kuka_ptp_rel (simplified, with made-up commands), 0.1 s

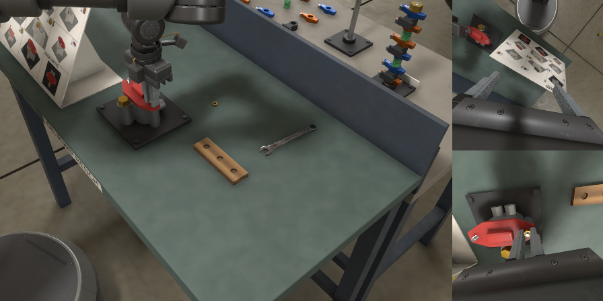R joints 84 56 -110 119 -69 -15 -16, 399 -363 92, 0 0 -100, -22 -97 0, 12. L joints 148 -7 -130 98 -33 51 -160, 457 -8 447, 0 0 -100, 0 100 0, 110. Torso joints 852. Base. Camera -260 -934 803, 61 34 -72, 50 -86 2

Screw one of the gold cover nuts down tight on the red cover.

R: PTP_REL {A1 -0.69, A2 0.14, A3 0.98, A4 -0.04, A5 -0.52, A6 -0.17, A7 12.29}
R: GRIP(0.0)
L: PTP_REL {A1 -0.02, A2 -0.05, A3 0.02, A4 -0.04, A5 -0.01, A6 0.01, A7 0.02}
